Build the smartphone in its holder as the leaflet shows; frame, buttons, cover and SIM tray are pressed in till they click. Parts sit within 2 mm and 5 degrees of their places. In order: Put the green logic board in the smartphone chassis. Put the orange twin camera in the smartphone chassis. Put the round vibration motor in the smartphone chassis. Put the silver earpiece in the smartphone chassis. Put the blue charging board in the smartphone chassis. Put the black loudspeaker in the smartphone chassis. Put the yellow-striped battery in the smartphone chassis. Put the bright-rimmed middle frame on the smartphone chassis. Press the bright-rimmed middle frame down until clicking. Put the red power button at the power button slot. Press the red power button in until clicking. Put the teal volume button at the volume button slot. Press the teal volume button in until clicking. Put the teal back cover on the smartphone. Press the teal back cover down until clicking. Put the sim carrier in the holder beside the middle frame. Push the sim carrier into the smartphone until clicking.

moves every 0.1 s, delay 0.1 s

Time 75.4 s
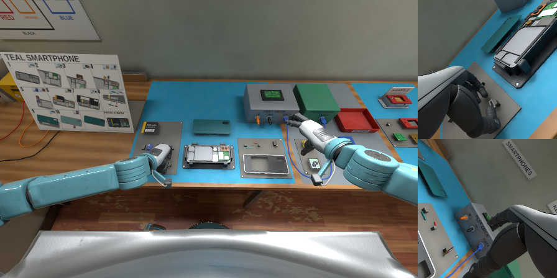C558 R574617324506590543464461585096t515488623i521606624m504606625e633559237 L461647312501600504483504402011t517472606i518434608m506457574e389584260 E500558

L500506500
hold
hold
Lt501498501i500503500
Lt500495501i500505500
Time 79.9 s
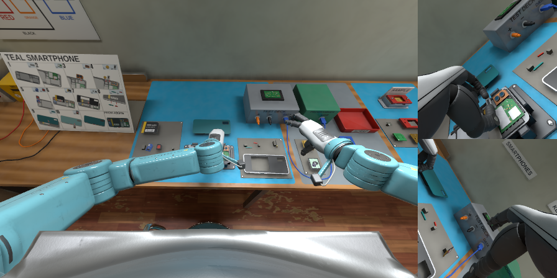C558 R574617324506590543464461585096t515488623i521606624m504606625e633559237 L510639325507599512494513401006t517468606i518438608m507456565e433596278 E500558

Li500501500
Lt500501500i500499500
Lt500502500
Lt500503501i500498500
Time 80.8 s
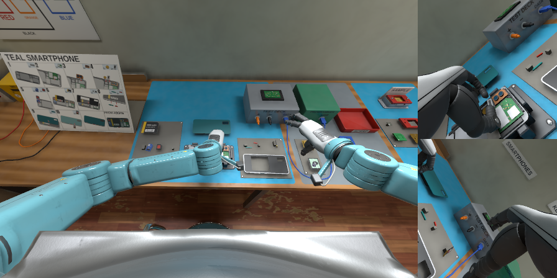C558 R574617324506590543464461585096t515488623i521606624m504606625e633559237 L510640325509599513493514401010t518470606i518436608m507456565e432597277 E500558

Lt499502501
hold
Lt499502501
hold
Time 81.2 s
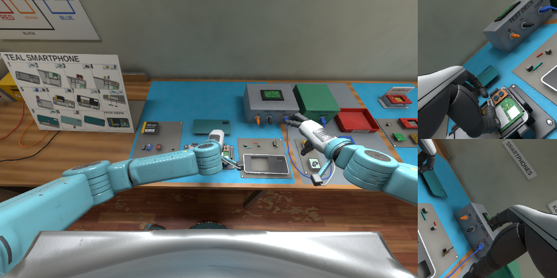C558 R574617324506590543464461585096t515488623i521606624m504606625e633559237 L510640325509599513493514401010t517471606i518436608m507456565e432597277 E500558

hold
hold
Lt501499501i500503500m500501510
Lt501496501i500505500
Li500505499
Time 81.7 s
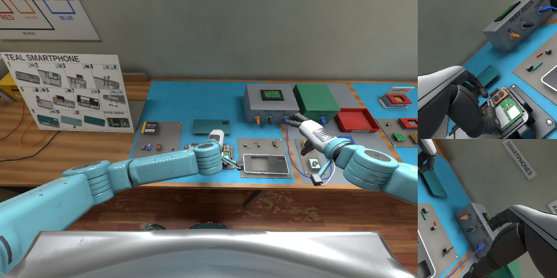C558 R574617324506590543464461585096t515488623i521606624m504606625e633559237 L510640325509599513493514401010t517471606i518436608m507456567e432597277 E500558

Lt500496500i500506500
Li501505500
Lt500498500i501505500
Lt500497500i501505500
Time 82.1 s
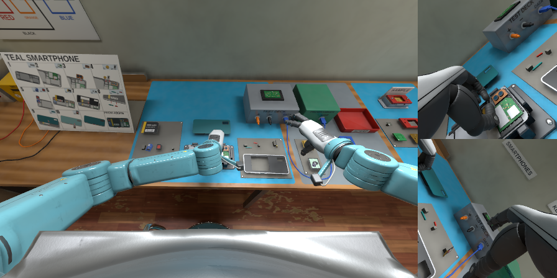C558 R574617324506590543464461585096t515488623i521606624m504606625e633559237 L510640325509599513493514401001t518466606i518443608m507457574e432597277 E500558

Lt500497500i500504500
Lt500501499i500500499
Lt500499498i500501498m500500498
Lt500497498i500503498m500500497
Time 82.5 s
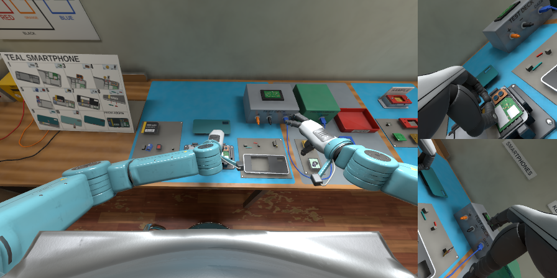C558 R574617324506590543464461585096t515488623i521606624m504606625e633559237 L510640325508599513493514401000t518464606i519448607m507457574e432597277 E500558

Lm500500497
Li500502500m500500497
Lt500498502i500499502m499500503
Lt500497502
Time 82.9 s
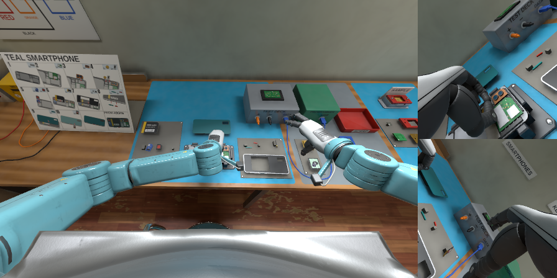C558 R574617324506590543464461585096t515488623i521606624m504606625e633559237 L510640325508599513493514401000t517463605i520450606m507456571e432597277 E500558

Lt500500501i499493501m500500502
Lt500507501i498489500m500500501
Lt500510501i498488500
hold
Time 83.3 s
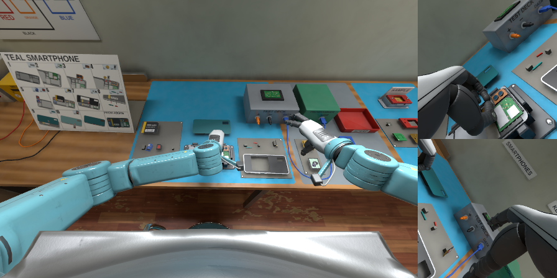C558 R574617324506590543464461585096t515488623i521606624m504606625e633559237 L510640325509599513493514401000t517463607i519443608m506457574e432597277 E500558

Lt500506501
Lt500505500
hold
L500495500t500504500
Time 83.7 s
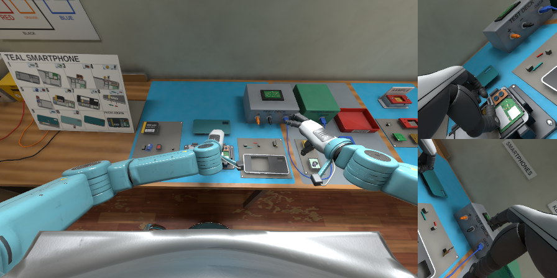C558 R574617324506590543464461585096t515488623i521606624m504606625e633559237 L510640325509599513493514401009t517470606i518435608m506457574e432597277 E500558

L500489500
L500486500t500500501
L500487500t500498500
L500492500
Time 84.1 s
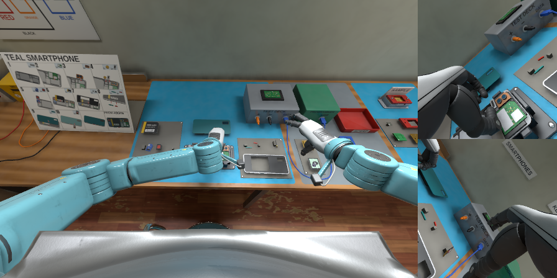C558 R574617324506590543464461585096t515488623i521606624m504606625e633559237 L510636325509599513493514401012t517473606i517435608m506457574e432596278 E500558

L500497500
Lt500499500
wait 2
L500501501498500501500
L501502501495499502500
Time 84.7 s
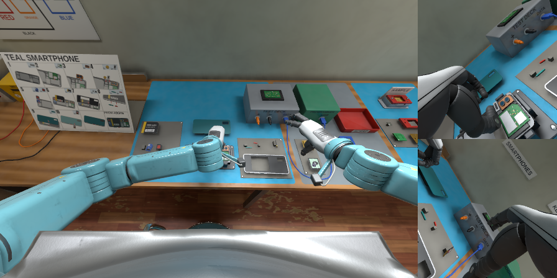C558 R574617324506590543464461585096t515488623i521606624m504606625e633559237 L510634325508599513493514401010t517471606i517435608m506457574e432596279 E500558

L501503502493499502500
L501503502493499502500
L501503502494498502500
L501503501494498502500e507496506
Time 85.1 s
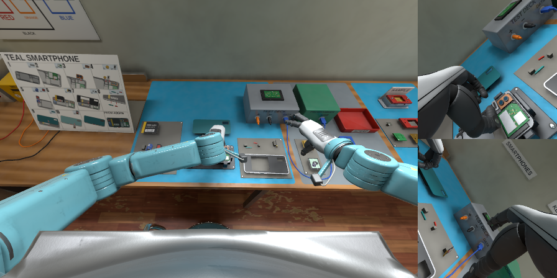C558 R574617324506590543464461585096t515488623i521606624m504606625e633559237 L510635325506600505494505400010t517471606i517435608m506457574e434595280 E500558

L501503501493499502500
L501503502493499502500
L501503502493498502500
L501503502494498502500
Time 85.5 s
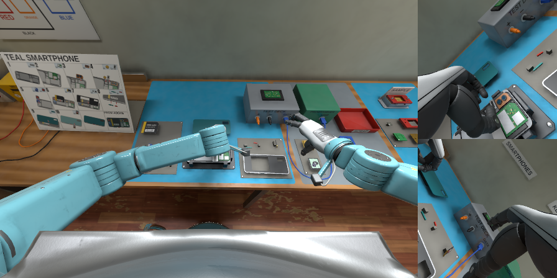C558 R574617324506590543464461585096t515488623i521606624m504606625e633559237 L510637325503600495496495400010t517471606i517435608m506457574e437593282 E500558

L501503501494499502500
L501504501494499502500
L501505501496499501500
L500506500
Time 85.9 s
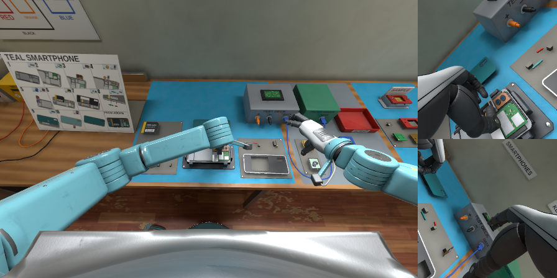C558 R574617324506590543464461585096t515488623i521606624m504606625e633559237 L510638326500599486499486401010t517471606i517435608m506457574e441592283 E500558

L499505498
L499503497
L499501497
L499500498
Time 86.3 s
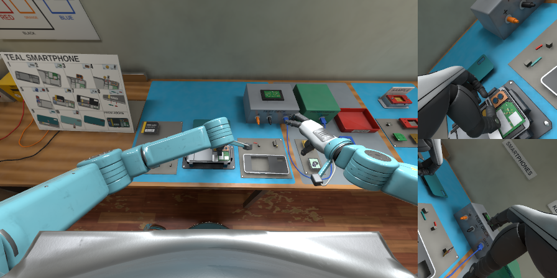C558 R574617324506590543464461585096t515488623i521606624m504606625e633559237 L510640325500599484499484401010t517471606i517435608m506457574e441593283 E500558

L499500498
L499500498
L499500498
L500500498
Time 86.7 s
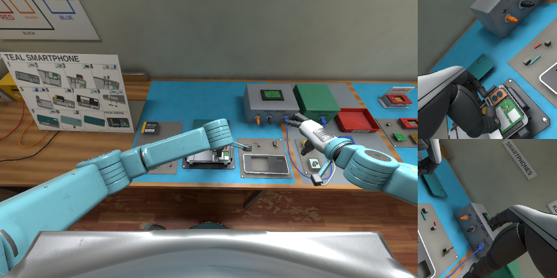C558 R574617324506590543464461585096t515488623i521606624m504606625e633559237 L510640324500599485499485401010t517471606i518435608m506457574e440593282 E500558

hold
hold
hold
L500496501
L499491502t500503500i500497500
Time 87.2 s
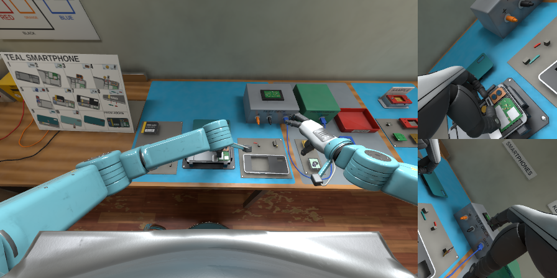C558 R574617324506590543464461585096t515488623i521606624m504606625e633559237 L510640324500599485499485401010t517471606i518435608m506457574e440593282 E500558

L494486502500501500500t499508501i499492500
L486485502501502500500
L471487503502503500500t499504500
L458491503503504500500t500501499e457495498
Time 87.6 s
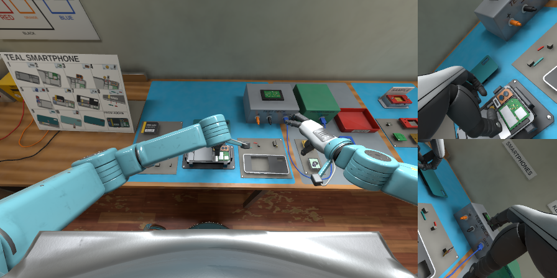C558 R574617324506590544464461585096t515488623i521606624m504606625e633559237 L507635324500599485498485401019t517477607i517429608m506457574e437592283 E500558

L451495503503505500500e449493494
L449497504503505500500e447492489
L448499504503506500500e448490484
L448501503504506500500e449488481
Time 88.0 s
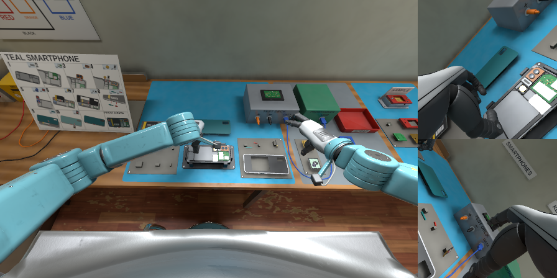C558 R574617324506590544464461585096t515488623i521606624m504606625e633559237 L488632326499600490491490401021t517478606i517427608m506457574e417590280 E500558

L448503504504505500500e451485478
L448505504503505499500e454483476
L448506504503505499500e457480474
L449509503504505499500e461479474
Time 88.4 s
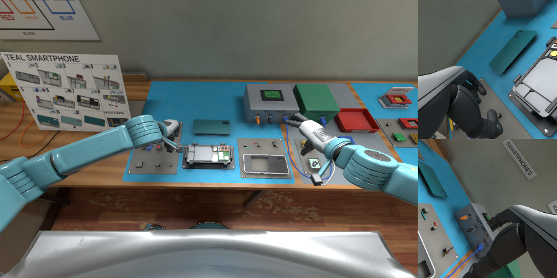C558 R574617324506590544464461585096t515488623i521606624m504606625e633559237 L465633328499600496483496402021t517478606i517427608m506457574e396584271 E500558

L450512504504505499500
L454515503503505499500
L468516502502504500500
L482515501501502500500
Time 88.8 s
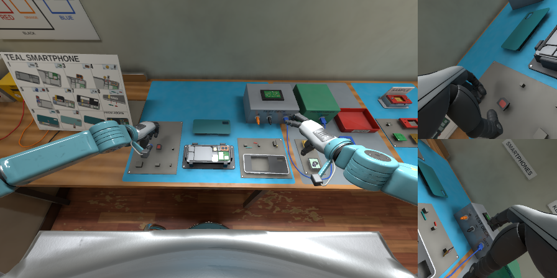C558 R574617324506590543464461585096t515488623i521606624m504606625e633559237 L444638329500600501475501403021t517478606i517427608m506457574e382575260 E500558

L492511501
L496506501
hold
hold
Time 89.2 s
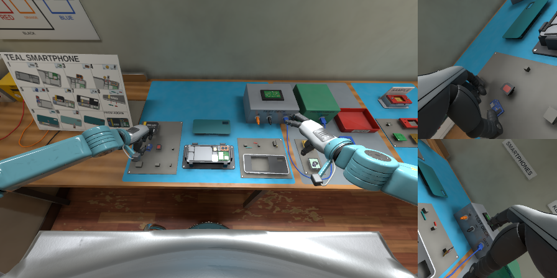C558 R574617324506590543464461585096t515488623i521606624m504606625e633559237 L439643330501600502473502404021t517478606i517427608m506457574e380574258 E500558

hold
L500508499501500500500
L500516499
L500516500
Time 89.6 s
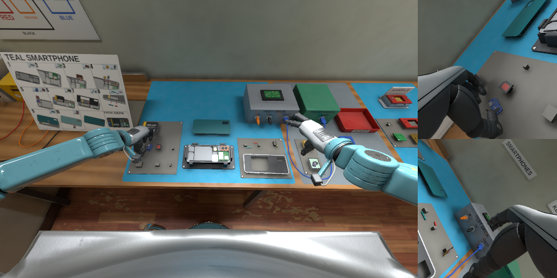C558 R574617324506590543464461585096t515488623i521606624m504606625e633559237 L439645329500600503473503404021t517478606i517427608m506457574e381575258 E500558

L499511500
L500506500
hold
hold
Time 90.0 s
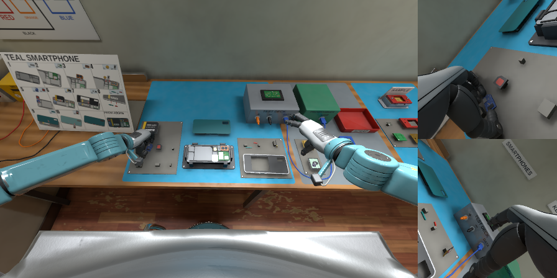C558 R574617324506590544464461585096t515488623i521606624m504606625e633559238 L439649330501600503473503404021t517478606i517428608m506457574e382577257 E500558

Lt500498501i500503500
Lt501495500i501505500
hold
Li501505500
Lt500501500i500501500
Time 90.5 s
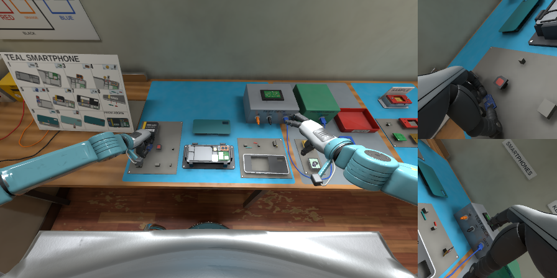C558 R574617324506590544464461585096t515488623i521606624m504606625e633559238 L439649330501600503473503404016t517476606i517432608m506457574e382577257 E500558

Lt500499500i500503499m500500498
Lt500498499m500500497
Lt500497500i500504499m500500497
Lm500500497
Lm500500497
Lt500497499m500500497
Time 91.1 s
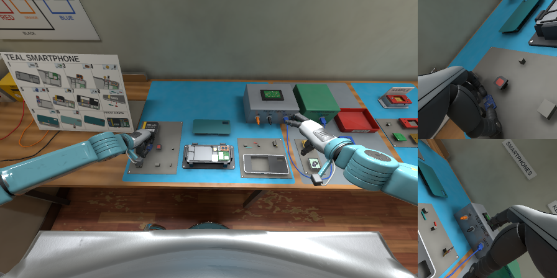C558 R574617324506590544464461585096t515488623i521606624m504606625e633559238 L439649330501600503473503404016t517476606i517432608m506457571e382577257 E500558

hold
L500498500m500500497
L500493500
L501487500
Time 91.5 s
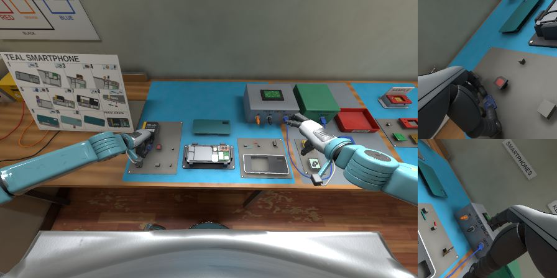C558 R574617324506590543464461585096t515488623i521606624m504606625e633559237 L439648329500600503473503404016t517475606i517432608m506457567e382577257 E500558

L506483498500499500500m500499498
L518481494500496500500
L532482491501494500500
L542486488501493499500e519519511
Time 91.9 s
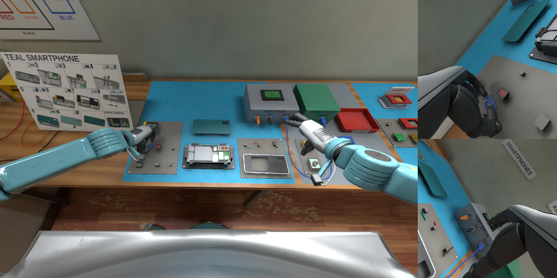C558 R574617324506590543464461585096t515488623i521606624m504606625e633559237 L444641328500600503477503403017t517475606i517432608m506456565e382576258 E500558

L546490486500492499500e527523514
L548494485500492500500
L549497485500492500500
L548500485500492500500
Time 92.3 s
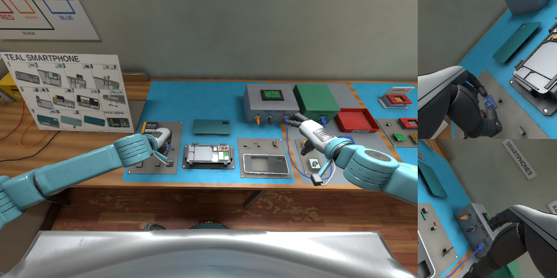C558 R574617324506590543464461585096t515488623i521606624m504606625e633559237 L464637322501600504488504401017t517475606i517432608m506456565e392586263 E500558

L545503487500492500500
L534506490500494500500e534517506
L521507493501496500500
L510505497
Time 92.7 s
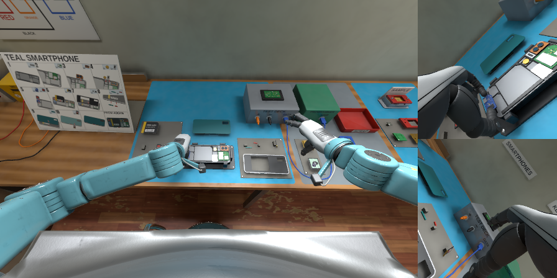C558 R574617324506590543464461585096t515488623i521606624m504606625e633559237 L480639317501600504499504400017t517475606i517432608m506456565e409597266 E500558

L505503498500499500500
hold
L501501500
hold
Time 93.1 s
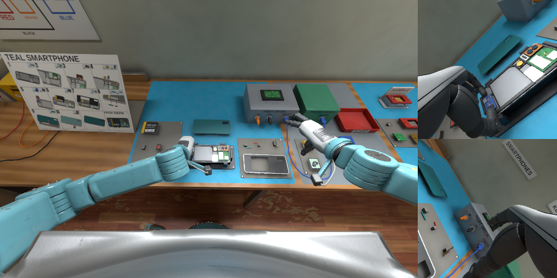C558 R574617324506590543464461585096t515488623i521606624m504606625e633559237 L483640317501600504500504400017t517475606i517432608m506456565e413598266 E500558

hold
L500500500500500499500
L499501500499501497500
L499501500499501496500
L500501500499500496500
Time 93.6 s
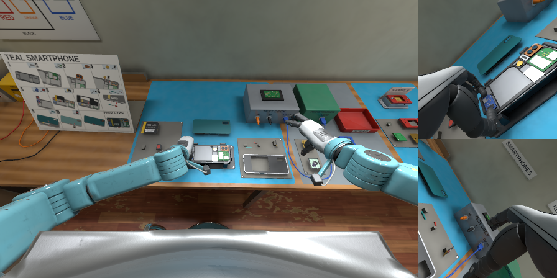C558 R574617324506590543464461585096t515488623i521606624m504606625e633559237 L483640317503600504499504400017t517475606i517432608m506456565e412598266 E500558

L500503500
L500504500500500499500t500498499i501504499
Lt500499500i500501500
Lt500501500i500499500
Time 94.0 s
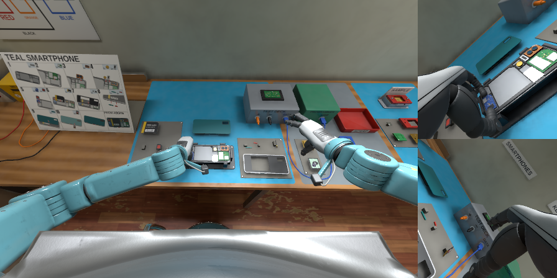C558 R574617324506590544464461585096t515488623i521606624m504606625e633559238 L483641317506600503500503400017t517475606i517432608m506456565e411598265 E500558

Lt500502500
Lt500503500i500498500
Li500498500
hold
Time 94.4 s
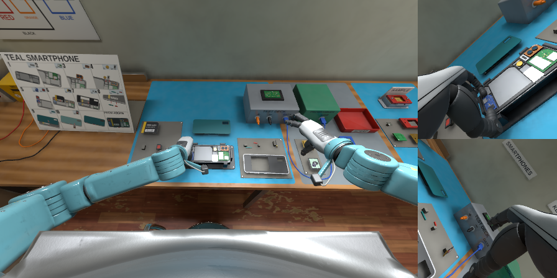C558 R574617324506590543464461585096t515488623i521606624m504606625e633559237 L483641317506600503500503400019t517477606i517430608m506456565e411598265 E500558

hold
Lt500502502
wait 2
L500496500t499502501
L498491500t500499501i500504500m500501510
L490488504t500499499i500502499
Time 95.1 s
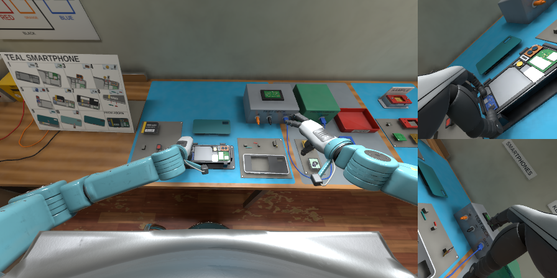C558 R574617324506590543464461585096t515488623i521606624m504606625e633559237 L483640317506600503500503400021t517478607i517429608m506456565e411598265 E500558

L478489509500501501500t500496498i500504498m500500505
L464493515500501502500t501496500i500501500m500499502e471482500
L453497518500501503500t500499500i500502500e465478497
L448501520500501503500i500500501e464477493
